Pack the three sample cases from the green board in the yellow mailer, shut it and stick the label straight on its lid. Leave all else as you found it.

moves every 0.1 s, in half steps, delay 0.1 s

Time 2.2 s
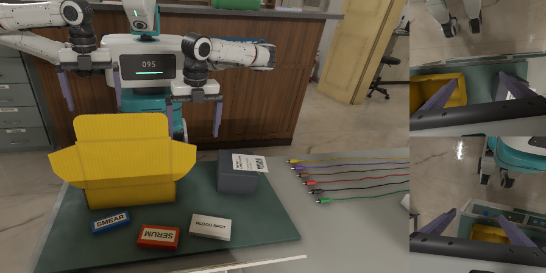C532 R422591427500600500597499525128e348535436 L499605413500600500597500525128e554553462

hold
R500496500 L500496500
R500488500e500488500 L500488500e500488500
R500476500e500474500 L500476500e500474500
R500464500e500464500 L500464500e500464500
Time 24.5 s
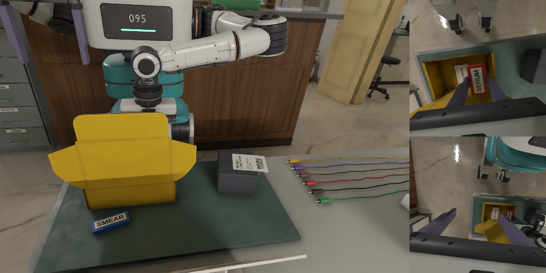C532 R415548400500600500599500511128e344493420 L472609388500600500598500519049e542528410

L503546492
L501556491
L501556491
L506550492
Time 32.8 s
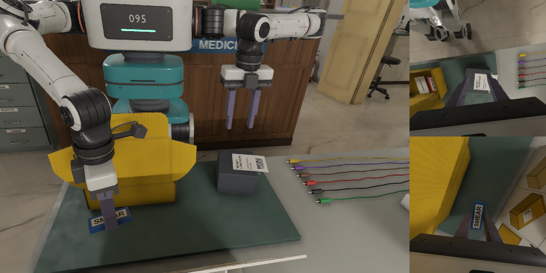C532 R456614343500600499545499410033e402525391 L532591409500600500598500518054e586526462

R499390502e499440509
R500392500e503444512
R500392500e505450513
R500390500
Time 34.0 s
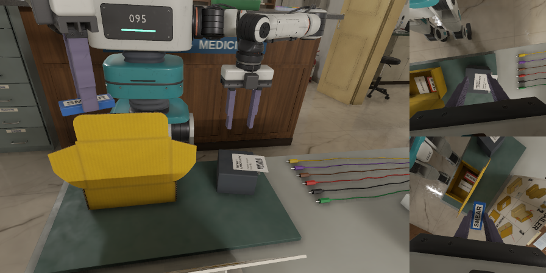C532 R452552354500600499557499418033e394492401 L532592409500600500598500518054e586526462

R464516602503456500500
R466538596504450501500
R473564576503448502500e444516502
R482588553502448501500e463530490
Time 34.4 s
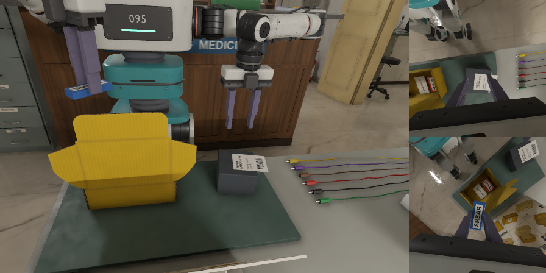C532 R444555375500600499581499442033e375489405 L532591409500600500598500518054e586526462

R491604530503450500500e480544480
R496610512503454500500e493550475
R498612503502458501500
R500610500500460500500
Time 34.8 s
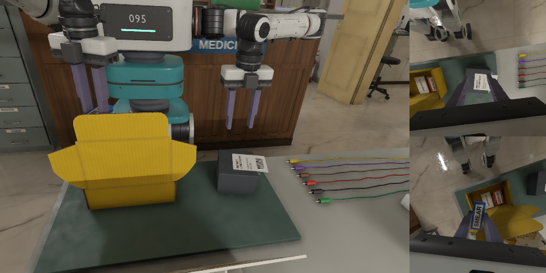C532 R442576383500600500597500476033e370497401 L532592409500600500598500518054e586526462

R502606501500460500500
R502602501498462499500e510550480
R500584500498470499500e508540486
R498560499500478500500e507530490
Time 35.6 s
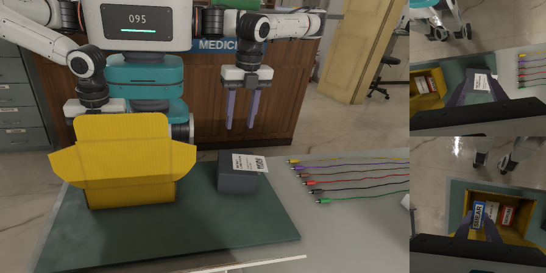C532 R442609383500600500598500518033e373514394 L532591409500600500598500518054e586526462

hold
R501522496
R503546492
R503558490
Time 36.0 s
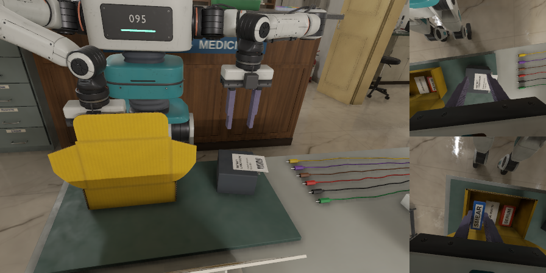C532 R442611382500600500598500518033e373516394 L532591409500600500598500518054e586526462

R501556488
R497548490
R495540489
R496532492
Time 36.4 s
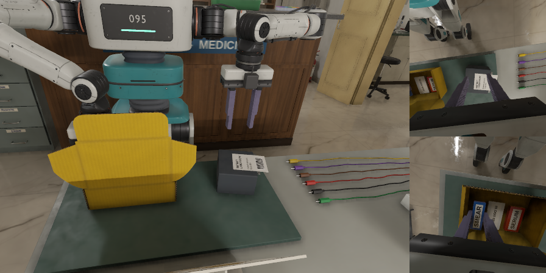C532 R442624380500600500598500518033e376524392 L532591409500600500598500518054e586526462

R498526496
R500524500
R500520500
R500512500
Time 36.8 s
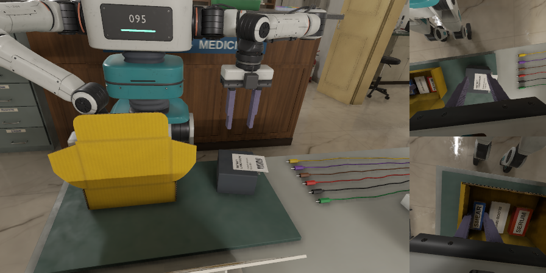C532 R441630379500600500598500518033e377527391 L532591409500600500598500518054e586526462

hold
hold
R500502500500500500510
R500502500500500500505
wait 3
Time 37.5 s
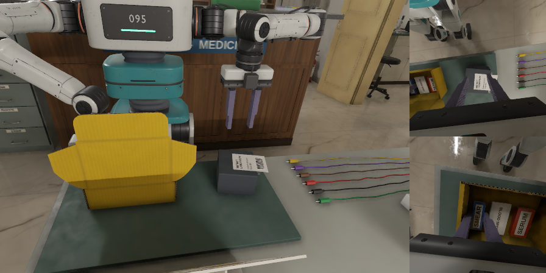C532 R441631379500600500598500518038e377528391 L532591409500600500598500518054e586526462

hold
hold
hold
R500488500
R500466500e496476502
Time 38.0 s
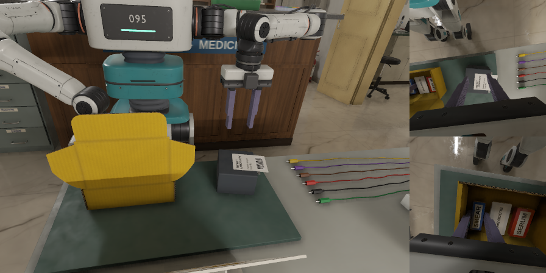C532 R441631379500600500598500518038e377528391 L532591409500600500598500518054e586526462

R499442502e491458506
R499424502
R495418511
R485416524
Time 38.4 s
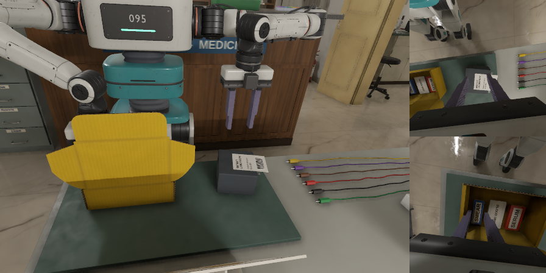C532 R441617380500600500598500518038e373518393 L532592409500600500598500518054e586526462

R477422535
R474432540
R476446537
R482460529
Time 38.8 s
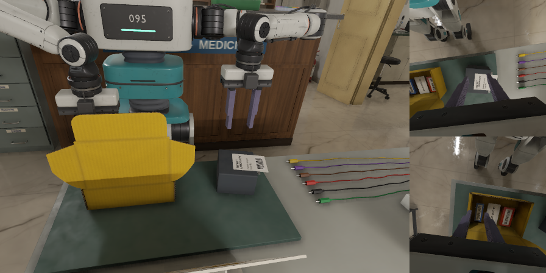C532 R437602386500600499598500518038e367511397 L532591409500600500598500518054e586526462

R489474519
hold
hold
R500502500
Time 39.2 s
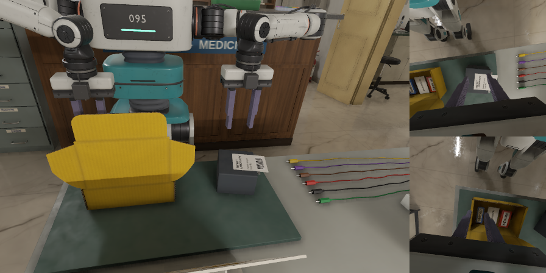C532 R434596391500600499598500518038e363507400 L532591409500600500598500518054e586526462

hold
hold
B498500500
B490500500
B476500500
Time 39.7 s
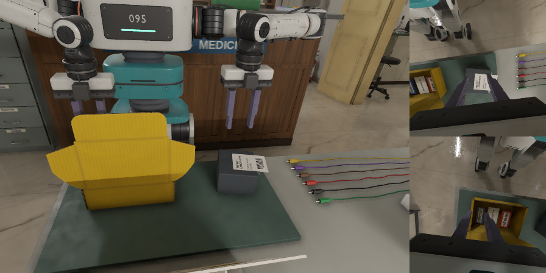C532 R434596391500600500598500518038e363508400 L532592409500600500598500518054e586526462

B461500500
B451500500
B449500500
B454500500
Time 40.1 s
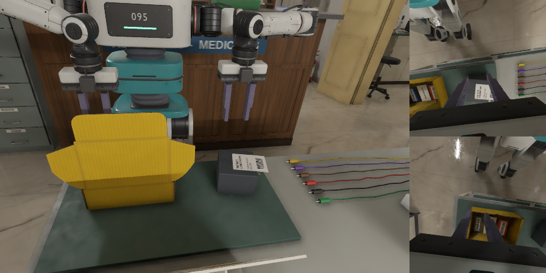C532 R433596406500600500598500518038e361508415 L531591424500600500598500518054e585526477

B466500500
B482500500
hold
hold
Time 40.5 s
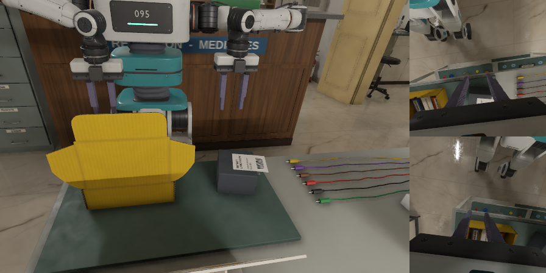C532 R431596422500600499598500518038e359508430 L529591441500600499598500518054e583526493

hold
hold
hold
hold
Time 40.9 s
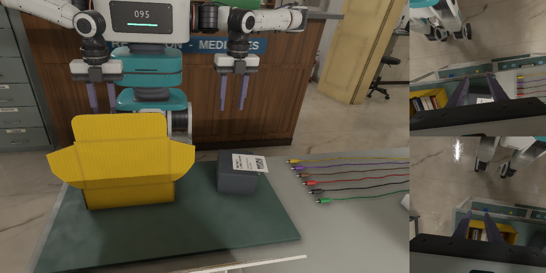C532 R431596421500600500598500518038e360508430 L529591439500600500598500518054e583526492

R500500497500502500492 L498500496500498500476
R498494486500514500500 L487494483500486500500
R495486469500526500500 L476490465500474500500
R492480453500538500500 L464486450500462500500
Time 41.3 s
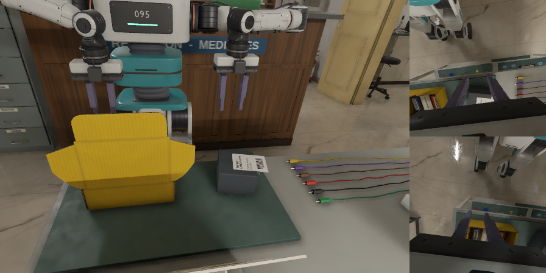C532 R431596420500600500599500514038e359507430 L528591438500600500597500523051e582525490

R489476443500548500500 L455482439500452500500
R489474440500552500500 L452480433500448500500
R489472440498552499500 L453480432500448500500
R491472440498552499500e509486501 L453480432499446502500e453476435
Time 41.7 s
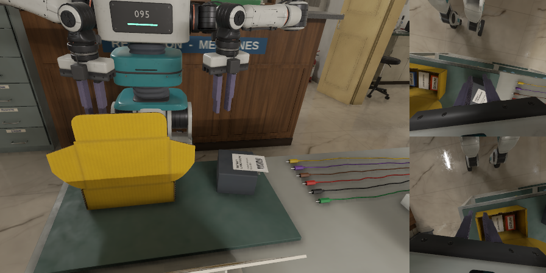C532 R429591408500600501598500480030e359506430 L519587425500600500584500554030e575521474

R490474439499554502500e516486499 L451480431497446500500
R490474439499554502500e517490497 L451480431497446500500
R490474439498552499500e517492497 L450480432499446502500
R490474439498552499500 L451478431497448500500
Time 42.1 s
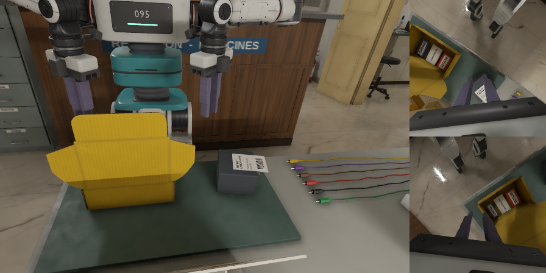C532 R427585395500600500582501442030e362504430 L508583410500600500555500583030e564517460

R490474439500552500500 L453480432498448499500
R492476433500552500500 L456482427498446499500
R495484428499552502500 L465488421497448500500
R503494421499548502500 L479498416497452500500
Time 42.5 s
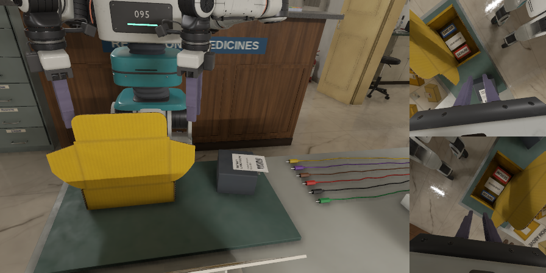C532 R424579381500600501553501415030e367504429 L498578395500600501517499598030e549514448

R508502420497542500500 L493506417499458502500
R509506433497532500500 L503510431497470500500
R507508453497520500500 L508508451498482499500
R506504475497508500500 L506504475498490499500
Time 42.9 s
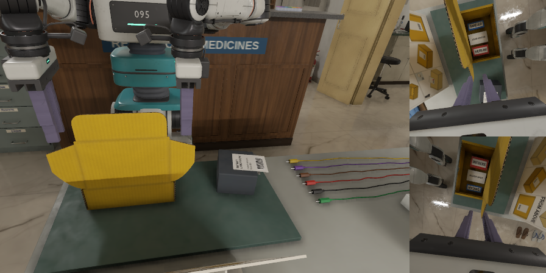C532 R425579364500600501523501403030e381508424 L495579378500600501486499599030e535515440

R503502490497502500500 L504502491
hold
hold
hold
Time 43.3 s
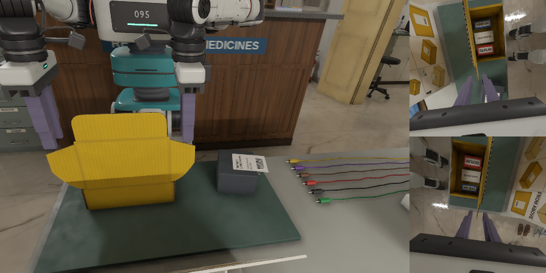C532 R426580361500600500519500402030e384510423 L496579374500600501481499598030e532516439

hold
hold
R500516500 L498518499
R498532499 L498534499
R498542499500502500500 L500542497
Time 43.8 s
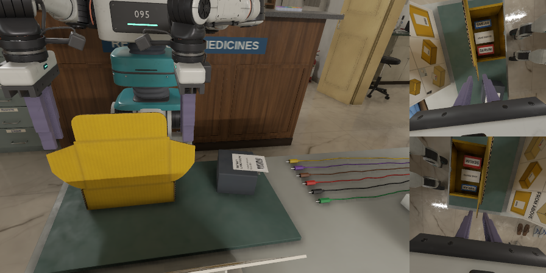C532 R426581361500600500519500402030e384511423 L496581374500600500482500598030e533517439

R497542500 L500540497
R499538502 L498538499
R499530502 L498532499500502500500
R499520502 L500518500
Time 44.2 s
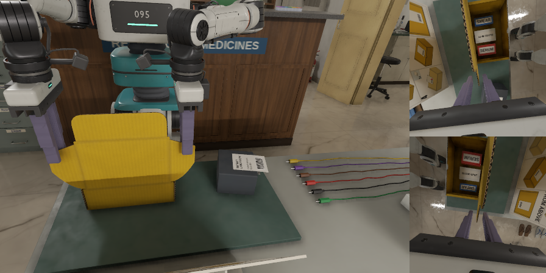C532 R426590361500600500518500402030e383514422 L495589374500600500482500598030e533521439

L500506500
hold
hold
hold
hold
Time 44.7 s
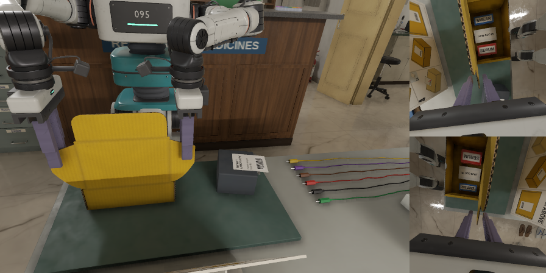C532 R426592361500600500518500402030e382516422 L495592374500600500482500598030e533522438

R500498497
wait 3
R500500500500500500470 L500500500500500500470
hold
hold
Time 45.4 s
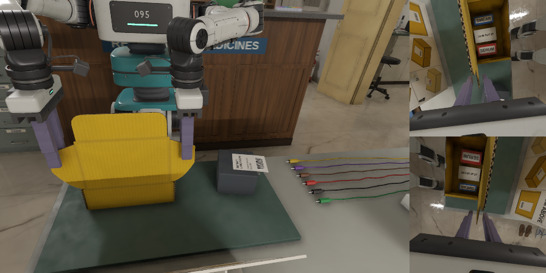C532 R425592361500600500518500402030e383516422 L495592374500600500482500598030e533522438

hold
hold
hold
hold
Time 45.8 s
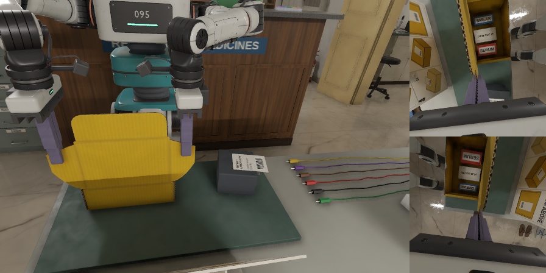C532 R425592361500600500518500402002e383516422 L495592374500600500482500598002e533522438

hold
R500500503500510500500e502492501 L499500502500490500500
R500500507500524500500e495488504 L497500508500476500500
R501500513500534500500 L496500512500466500500
R501500513500538500500 L495500514500462500500
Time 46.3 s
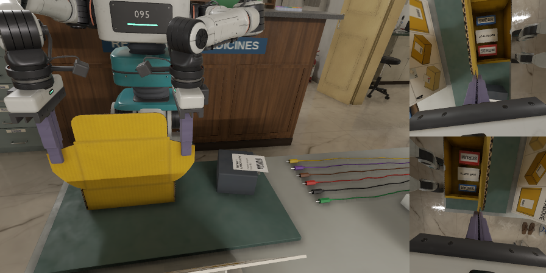C532 R425592362500600500509500400002e383514422 L495592374500600500474500597002e534522439

R502500514500538500500 L493500513500462500500
R502500514500538500500 L493500513500462500500e505488503
R502500514500540500500 L492500511500462500500
R505500513500540500500 L492500511500462500500
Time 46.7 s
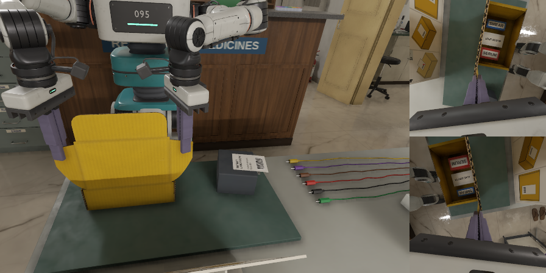C532 R426592365500600500477500403002e379512423 L494592377500600499445501583002e536520440

R505500513500538500500 L490500510500462500500
R505500513500538500500 L490500510500462500500
R506500512498538499500 L489500509500462500500
R508500513498538499500e499484504 L489500509499462502500
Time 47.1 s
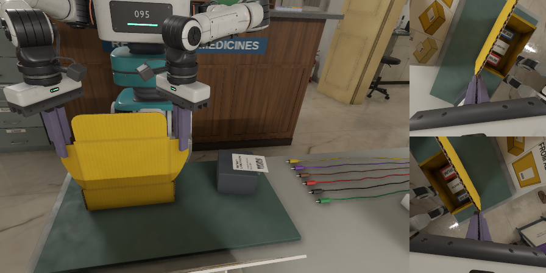C532 R427592368500600499453499412002e379510424 L492592379500600499425501567002e537519440

R508500513498538499500e501482506 L487500511499462502500
R509502511498538499500 L487500511497462500500
R509502511497538498500 L487500508497462500500
R509502511497538498500 L485500507496462502500
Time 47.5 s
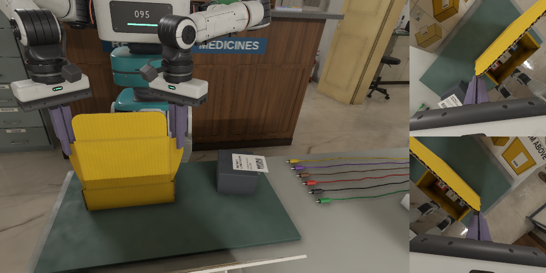C532 R428592370500600498429499429002e378507425 L490592382501600497409502542002e537518441

R511502513495538497500 L487502508494462501500
R511502513492538497500 L485502507494462501500
R511504513492538497500e488496503 L485502507492462501500
R511506513492538494500 L486504510490462503500
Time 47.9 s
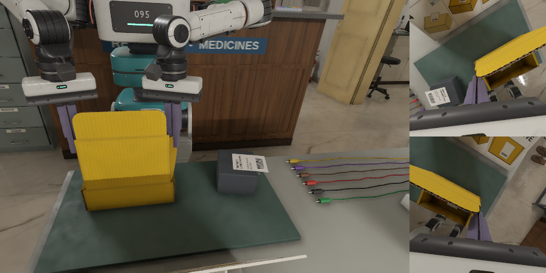C532 R430592373501600494412498453002e377503426 L487593383501600493401502514002e538517441

R511506513490538493500 L484504508489462502500
R511506513487538493500 L484506508488462503500
R507510515483530493500e480488510 L489508512482470502500
R499514519473514493500e463494510 L494514518474486499500
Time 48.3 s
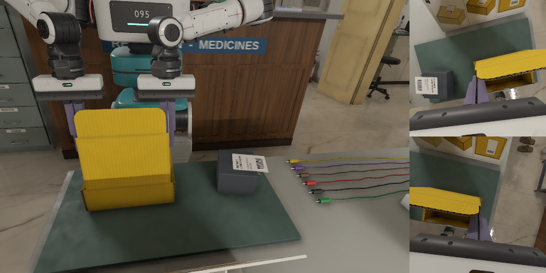C532 R433594376503599485402500480002e374501428 L484594385503599485401501485002e539515442

R494518523469504495500e460496511 L497518522469496495500
R494520523469500495500e467502508 L497520525469498495500
R495524521469500495500e473514503 L498524523469498495500e499490504
R496526519466502496500e475528497 L499526519467500494500
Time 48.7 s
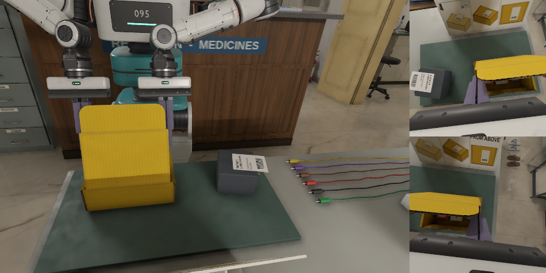C532 R433597380507593463401501485002e366500430 L482597389507593463402499479002e542512444

R494526518467502494500e480546490 L499526519467500494500
R497526515469502495500e483554486 L497526518467498494500
R497526510467502494500e497554483 L498526513465498494500
R497528510467500494500e507554483 L498528513466500496500
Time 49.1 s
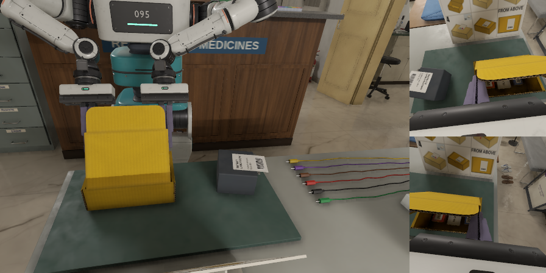C532 R432603384511579440401502485002e361509429 L482603393511579440402498480002e539513443

R500522507476500495500 L499522509475500497500
R500510503 L499510504488500499500
hold
hold
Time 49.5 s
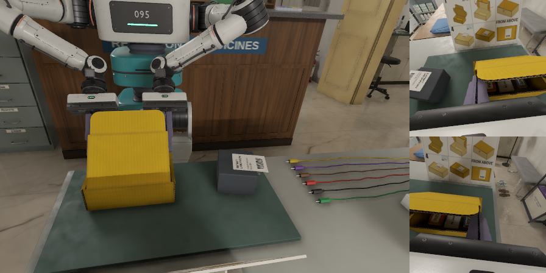C532 R431607386513567427401503484002e362518426 L481607395513567427402498480002e534519439

R501500498500500500500
hold
hold
R500500500 L499500502499500502512
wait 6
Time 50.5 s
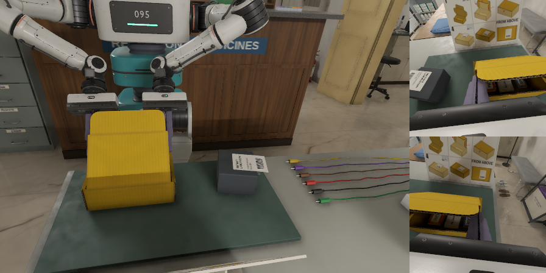C532 R432607386514567427401503484002e362518426 L481607395513567427402498480002e534520439

hold
L501500498500500500500
L501500498
L499490509
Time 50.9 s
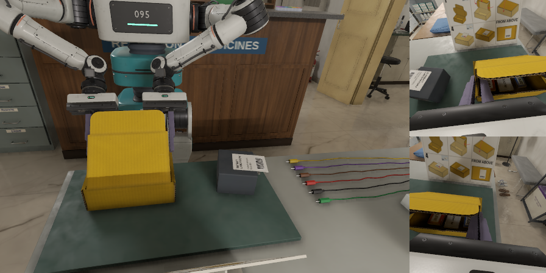C532 R431607386513567427401503484002e362518426 L481607395513567427402498480014e534520439

L495474528
L494464540
L493460541
L510468534e509474509
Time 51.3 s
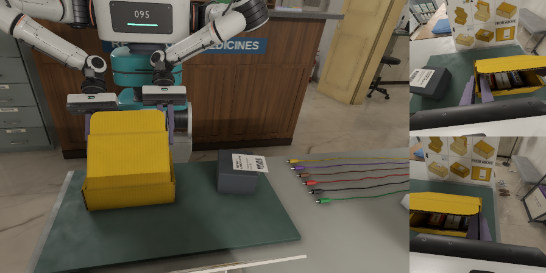C532 R431607386513567427401503484002e362518426 L480601402513567427402497480014e534516440

L536482521e536476518
L543474516512500501500e556462535
L520440517530502502500
L493412520544502504500
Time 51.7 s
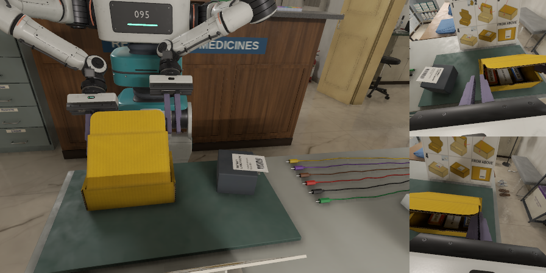C532 R432607386513567427401503484002e362518426 L486594407512572431402498480014e545507447

L478404521547502507500
L453420513538504505500
L421452500525502503500e442470481
L405482489513500502500e415482464
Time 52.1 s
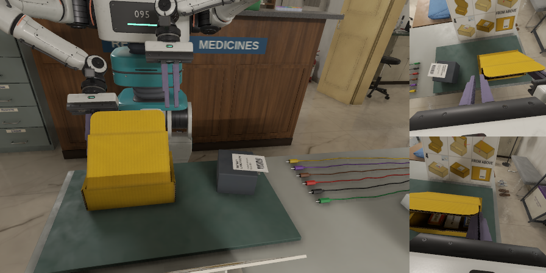C532 R432607386513567427401502484002e362518426 L481577410508588453402500482014e547498453

L408498484
L427506485
L452514485
L473520486
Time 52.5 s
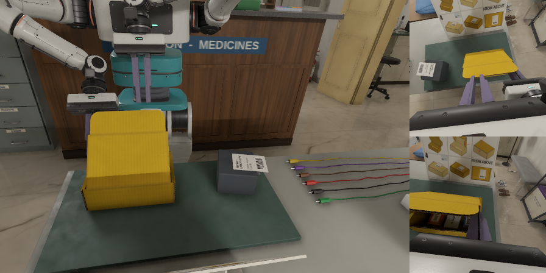C532 R431607386513567427401502484002e362518426 L462575407508591459402501482014e529496446

L490524486
L500520490
L502510494
L500502497
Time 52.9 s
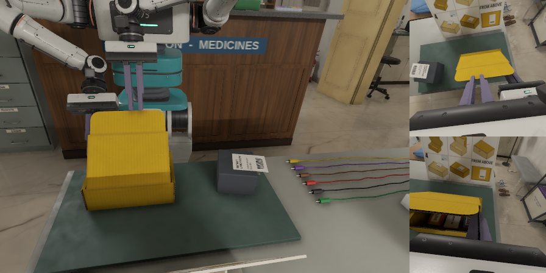C532 R431607386513567427401502485002e362518426 L459580404508591459402500482014e525499443

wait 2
R502500501500500500540
R502500501500500500540
R502500501498500499540
R502500501498500499540
R500500500500500500540
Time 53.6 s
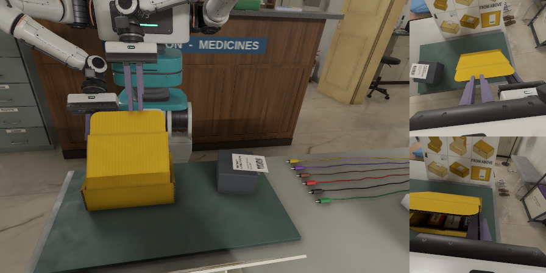C532 R432607386513567427401502485010e362518426 L459580404508591459402500482014e525499443

R500500497500500500540
R500498497500500500538
R498500499
hold
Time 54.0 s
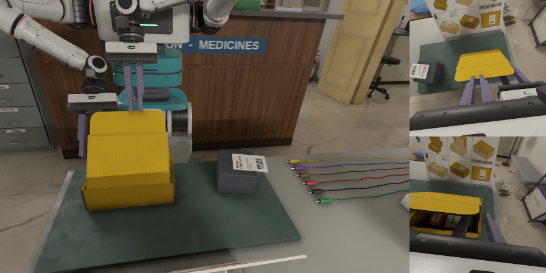C532 R432607386513567427401502485042e362518426 L459580404508591458402500482014e525499443

hold
hold
hold
R499492509
